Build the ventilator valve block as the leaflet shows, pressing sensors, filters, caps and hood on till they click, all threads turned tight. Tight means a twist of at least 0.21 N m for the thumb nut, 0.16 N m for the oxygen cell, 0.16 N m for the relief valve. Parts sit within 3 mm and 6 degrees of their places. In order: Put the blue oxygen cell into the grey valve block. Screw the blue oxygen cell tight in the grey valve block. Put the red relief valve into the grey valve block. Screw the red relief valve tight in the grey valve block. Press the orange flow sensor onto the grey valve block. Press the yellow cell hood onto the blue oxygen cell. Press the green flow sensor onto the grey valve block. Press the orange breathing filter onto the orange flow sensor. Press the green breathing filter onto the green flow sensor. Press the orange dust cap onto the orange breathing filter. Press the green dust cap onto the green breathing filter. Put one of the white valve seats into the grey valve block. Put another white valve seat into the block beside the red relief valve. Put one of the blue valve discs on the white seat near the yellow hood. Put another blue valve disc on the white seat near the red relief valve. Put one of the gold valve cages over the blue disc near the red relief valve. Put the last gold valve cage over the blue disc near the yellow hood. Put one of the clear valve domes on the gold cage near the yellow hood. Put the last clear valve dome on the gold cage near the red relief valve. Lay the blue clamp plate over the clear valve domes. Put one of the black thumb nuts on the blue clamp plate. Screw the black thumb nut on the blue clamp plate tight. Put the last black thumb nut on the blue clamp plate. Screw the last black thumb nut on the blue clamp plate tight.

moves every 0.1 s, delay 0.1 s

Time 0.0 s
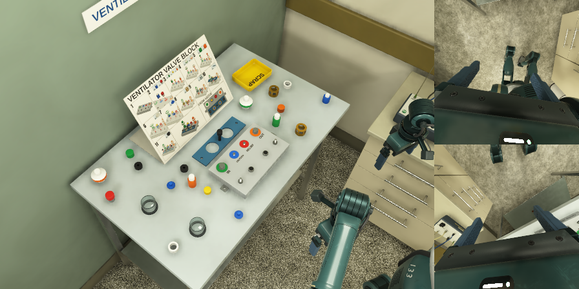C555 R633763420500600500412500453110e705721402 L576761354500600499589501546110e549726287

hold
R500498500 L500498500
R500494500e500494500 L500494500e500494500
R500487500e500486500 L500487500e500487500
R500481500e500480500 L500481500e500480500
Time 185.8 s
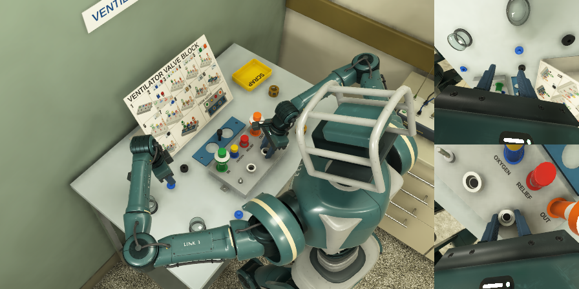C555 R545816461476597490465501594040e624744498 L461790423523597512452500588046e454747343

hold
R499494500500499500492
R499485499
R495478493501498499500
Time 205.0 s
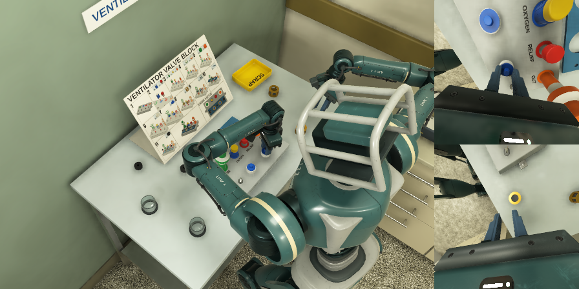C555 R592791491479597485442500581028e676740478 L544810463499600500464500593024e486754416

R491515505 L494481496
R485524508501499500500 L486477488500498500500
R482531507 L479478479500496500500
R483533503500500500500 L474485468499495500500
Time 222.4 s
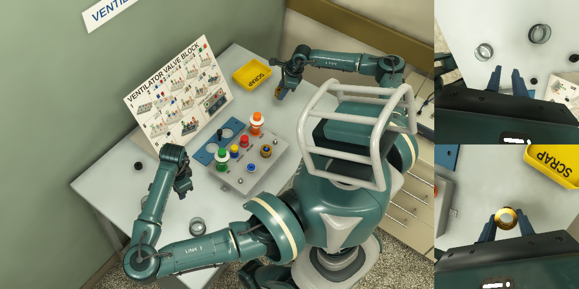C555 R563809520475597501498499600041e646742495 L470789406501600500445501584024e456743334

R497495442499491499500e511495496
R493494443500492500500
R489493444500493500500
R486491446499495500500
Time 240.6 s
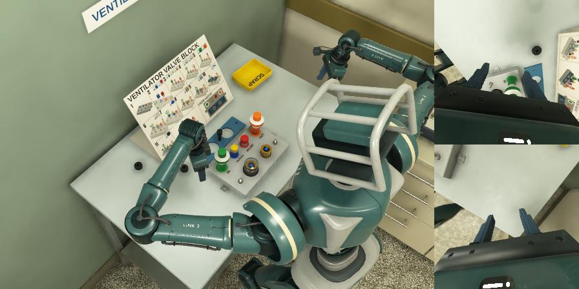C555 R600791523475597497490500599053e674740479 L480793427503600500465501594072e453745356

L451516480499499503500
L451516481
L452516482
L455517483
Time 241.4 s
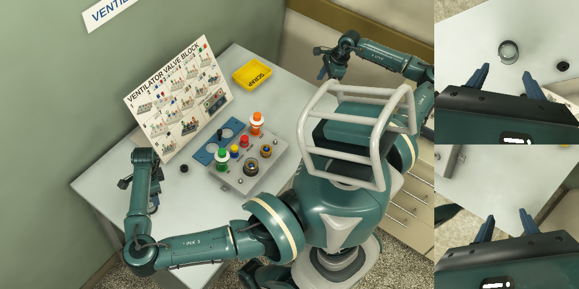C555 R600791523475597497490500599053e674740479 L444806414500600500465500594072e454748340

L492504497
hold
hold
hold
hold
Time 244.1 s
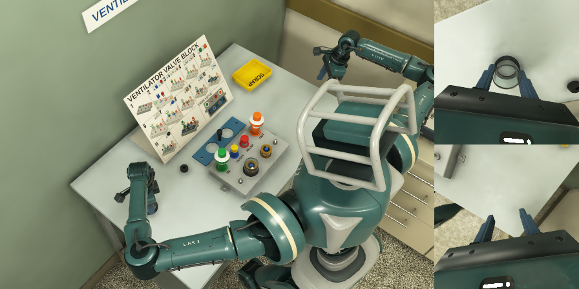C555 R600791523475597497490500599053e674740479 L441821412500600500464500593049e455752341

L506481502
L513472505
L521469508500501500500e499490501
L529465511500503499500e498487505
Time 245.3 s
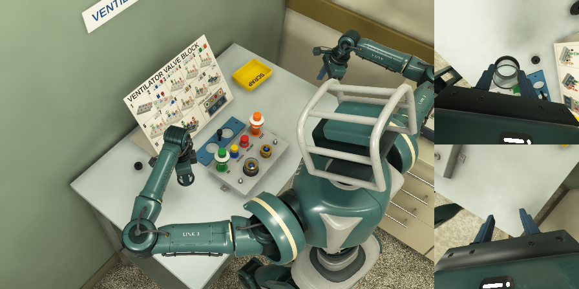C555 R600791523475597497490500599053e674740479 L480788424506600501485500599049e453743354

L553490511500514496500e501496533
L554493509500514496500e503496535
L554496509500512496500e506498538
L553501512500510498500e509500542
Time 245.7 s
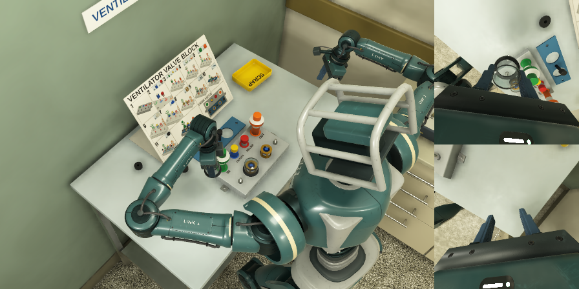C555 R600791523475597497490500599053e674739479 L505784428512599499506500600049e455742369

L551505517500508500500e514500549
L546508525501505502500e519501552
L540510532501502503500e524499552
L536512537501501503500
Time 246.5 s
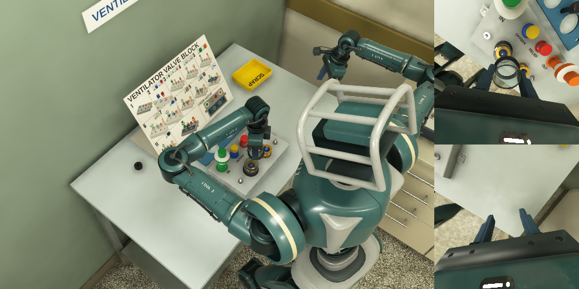C555 R600791523475597497490500599053e674740479 L537793454503600499516501599049e477742409

L521518526
L515518518501500502500
L510516510
L505509504
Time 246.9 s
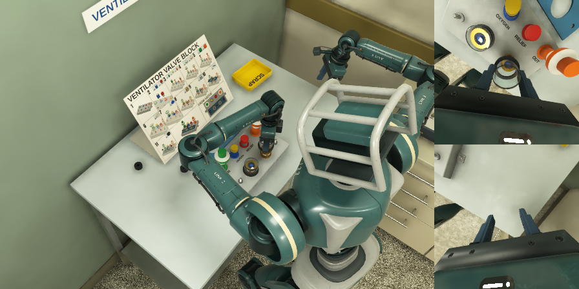C555 R600791523475597497490500599053e674740479 L545800462500600500515500599049e486745417

R500500500
hold
hold
hold
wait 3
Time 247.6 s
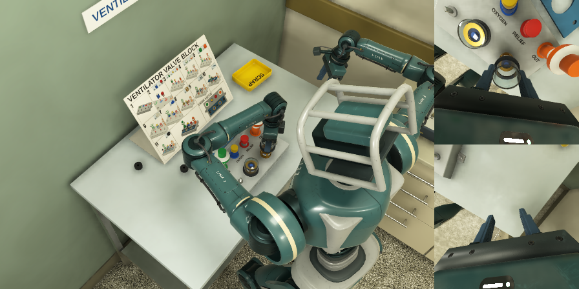C555 R600791523475597497490500599053e674740479 L545801463500600500515500599049e486746417

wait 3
L499501500
L498503499499500499500
L498505499
L499506500
L500506500
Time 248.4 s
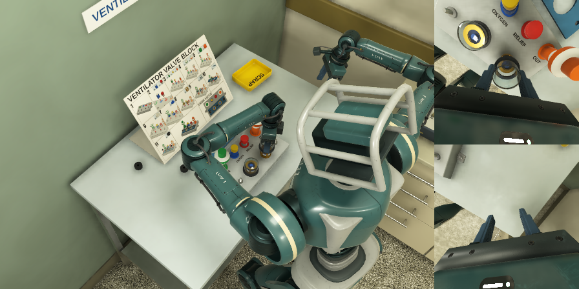C555 R600791523475597497490500599053e674740479 L544802463501600499515501599049e486747416

L501506500
L501506499
L500506500
L500506500
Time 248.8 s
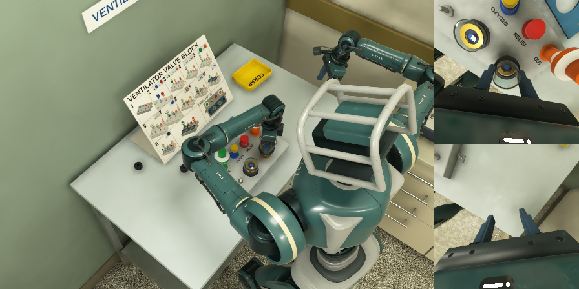C555 R600791523475597497490500599053e674740479 L544805462501600499515501599049e486748416

L500505500
L500505500
L500506500
L500506500
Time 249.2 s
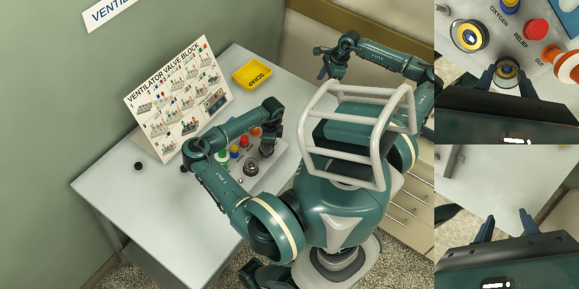C555 R600791523475597497490500599053e674740479 L544807462501600499515501599049e486749416

L500506500
L500505500
L500506499
L500506499
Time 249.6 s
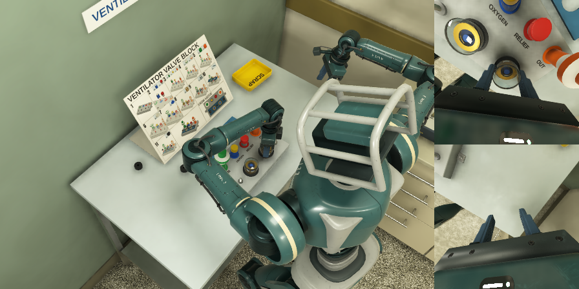C555 R600791523475597497490500599053e674740479 L544810462501600499515501599049e486750416

L500506500
L500505500
L501505500
L500504500
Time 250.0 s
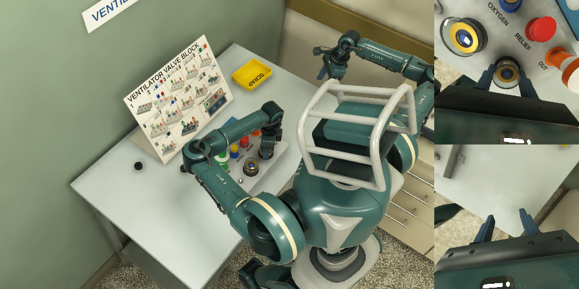C555 R600791523475597497490500599053e674740479 L544812462501600499515501599049e486752416

hold
L500501500
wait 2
L500501500500500500513
hold
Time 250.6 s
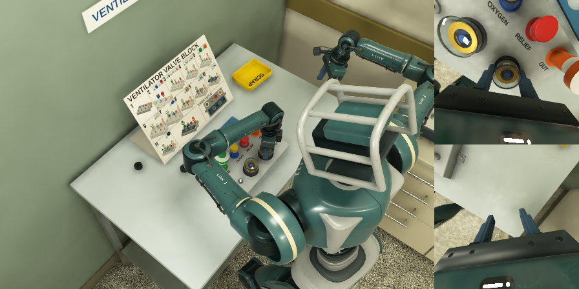C555 R600791523475597497490500599053e674740479 L544813462500600499515501599055e486752416

hold
hold
L500494500
L500484500
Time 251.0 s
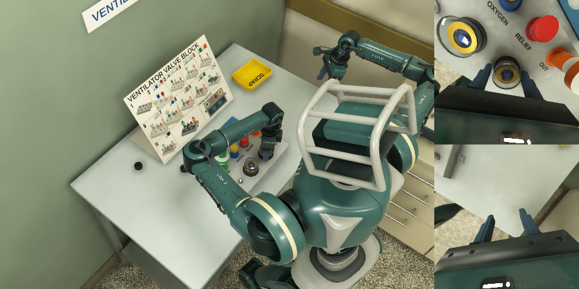C555 R600791523475597497490500599053e674740479 L544811462500600499515501599062e486752416

L498475501500498500483
L495471502500495500500
L487475505500490499500
L477483508500485499500
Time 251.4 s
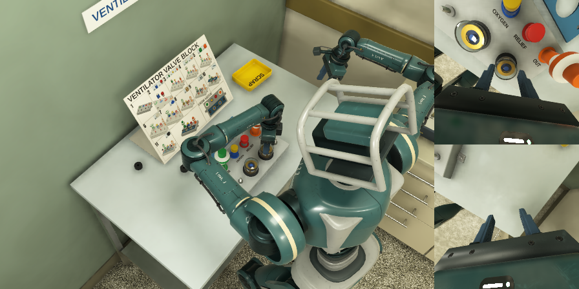C555 R600791523475597497490500599053e674740479 L541801464501600500505500600045e484746416

L470491512500481499500
L468496514500480500500
L468500516500480501500
L470502517500481501500
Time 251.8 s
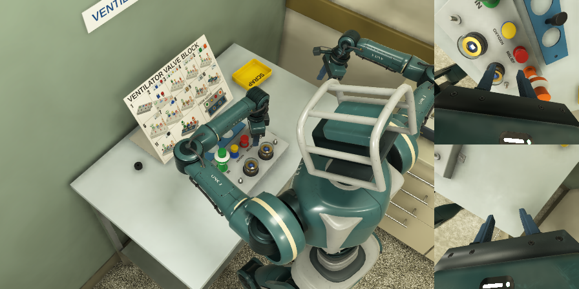C555 R600791523475597497490500599053e674740479 L529799469501600500480500598045e480745412

L470504517500481501500
L471505517500481501500
L472505517500481501500
L474503516500481501500
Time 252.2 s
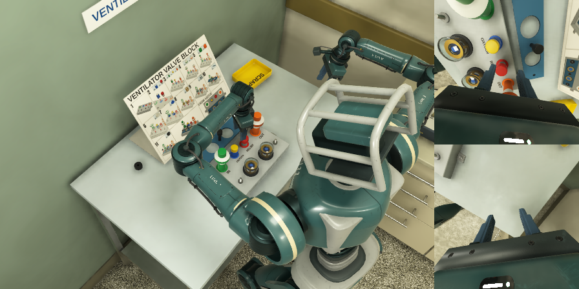C555 R600791523475597497490500599053e674740479 L516801477500600500451500587045e479746412

L474501515500481501500
L475500513500481501500
L477499511500482500500
L480500509500484500500
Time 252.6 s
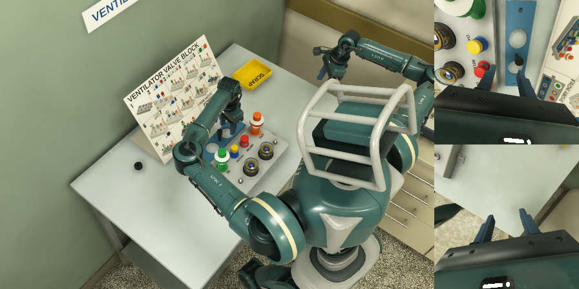C555 R600791523475597497490500599053e674740479 L506801482500600500430501571045e480746412

L484503506500488500500
L489508504501491500500
L494508502501495500500
L497505501
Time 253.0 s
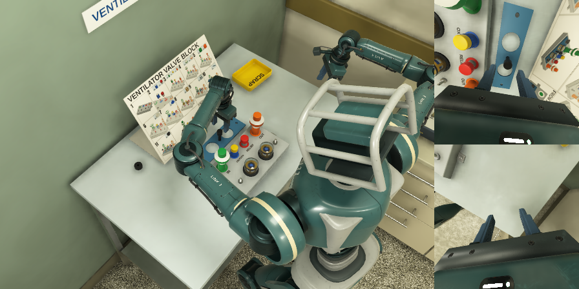C555 R600791523475597497490500599053e674740479 L502803484501600500422500563045e480747412

hold
hold
hold
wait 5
L500506500499499500500
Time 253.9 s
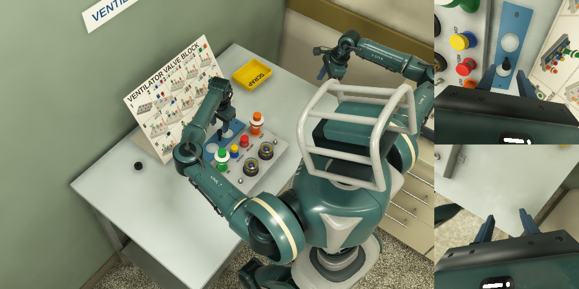C555 R600791523475597497490500599053e674740479 L502803484500600500422500563045e480747412

L500513500
L501519500
L500519500
L500517500
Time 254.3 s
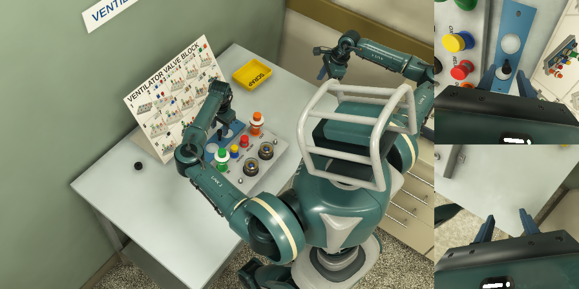C555 R600791523475597497490500599053e674740479 L502811484500600499422501562045e481750413

L500512500
L500507500
hold
hold
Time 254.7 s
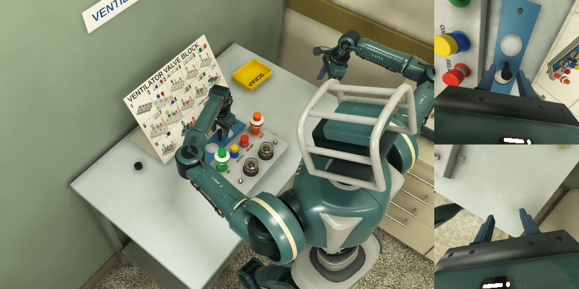C555 R600791523475597497490500599053e674740479 L502813484500600499422501562045e481752413

L500500500500500501466
hold
L501499500500500500500
hold
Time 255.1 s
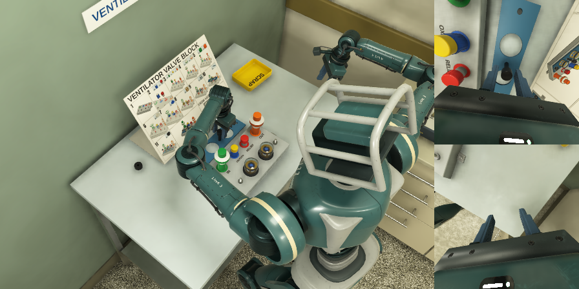C555 R600791523475597497490500599053e674740479 L502813484500600499422500562022e481752413

hold
hold
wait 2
L500491501
L501480502
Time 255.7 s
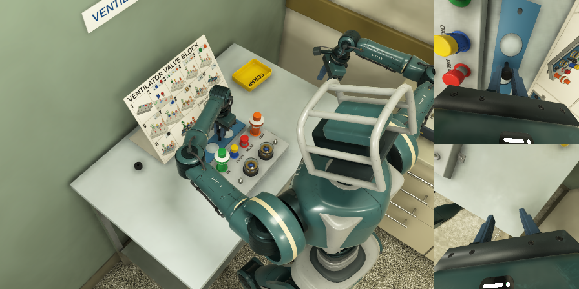C555 R600791523475597497490500599053e674740479 L502812484500600499422500562021e481751413

L505469505
L508462508501500500500
L511456510501499499500
L513452509501499499500
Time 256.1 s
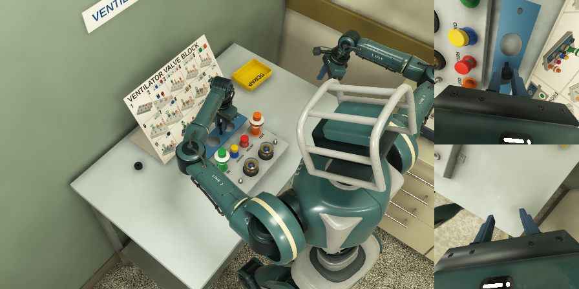C555 R600791523475597497490500599053e674740479 L505798487500600500422500562021e483744415

L516450508502498498500
L519451506504498498500
L525453503506497496500
L530457497507496495500
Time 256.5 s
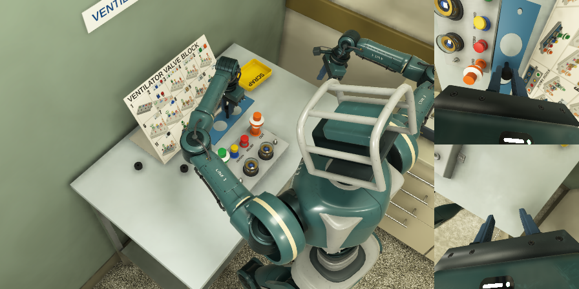C555 R600791523475597497490500599053e674740479 L512780489503600504420500560021e486735416

L533467485508494494500
L534477473508494494500
L530488461503497497500
L526496455498501501500
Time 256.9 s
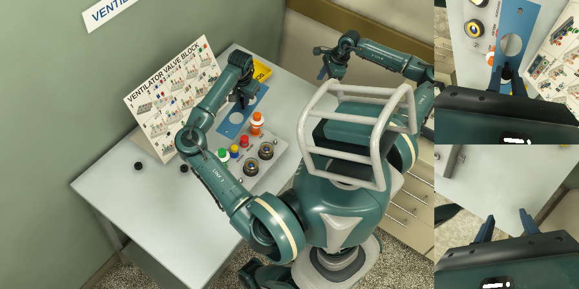C555 R599791523475597497490500599053e674740479 L527767479510598515416500554021e480731411

L524505453493505504500
L523511453491506506500
L518523460491506506500
L513534469493506505500
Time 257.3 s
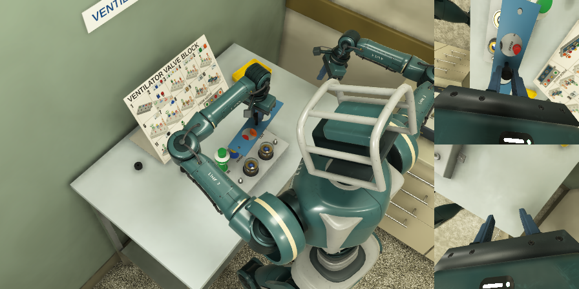C555 R600791523475597497490500599053e674740479 L535770462504600506419499559021e479731410

L507538481495504502500
L503535488497502501500
L500529494
L499522496
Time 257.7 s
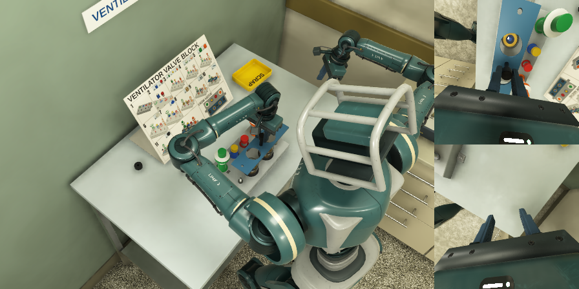C555 R600791523475597497490500599053e674740479 L537785454500600500422500563021e478738410

L499512499
hold
hold
hold
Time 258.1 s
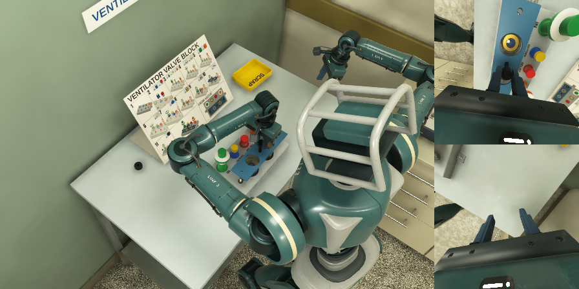C555 R600791523475597497490500599053e674740479 L537790454500600500422500563021e477740410

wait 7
L500500500
L500503500500500501500
L500505499
L500505499
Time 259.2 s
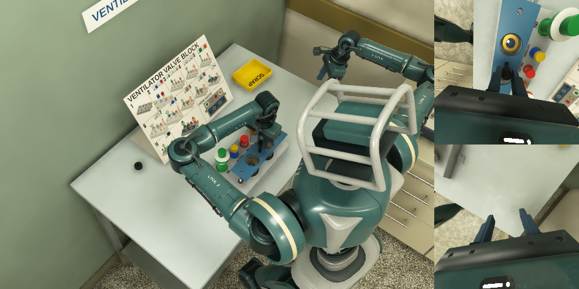C555 R600791523475597497490500599053e674740479 L537791454499600500422499563021e478740410

L500505500
L500505500
L500505500
L500505500
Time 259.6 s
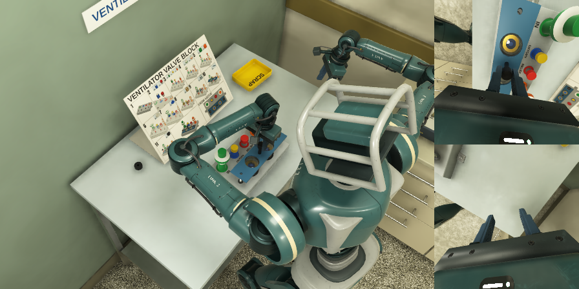C555 R600791523475597497490500599053e674740479 L537793454499600500422500563021e477741410

L500505500
L500505500
L500505500
L501505500
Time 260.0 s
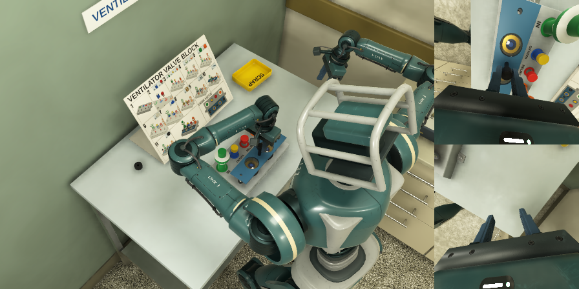C555 R600791523475597497490500599053e674740479 L537796454499600500422500563021e477743410

L501505500
L500505500
L500505500
L500505500
